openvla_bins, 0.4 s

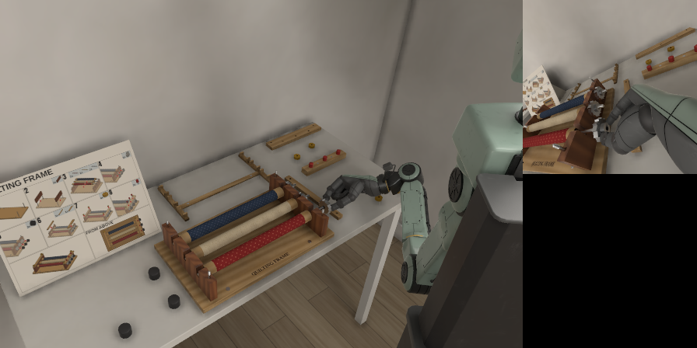R 222 95 1457, -74 65 -17, -52 -40 75, 7, tips 20 39 148, 21 76 150, 8 54 75, -14 52 67. Base. Camera 1871, 4 -77 -63

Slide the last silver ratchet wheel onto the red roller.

122 131 124 128 128 128 1 128 128 128 128 128 128 128 128 128 128 128 128 128 128 128
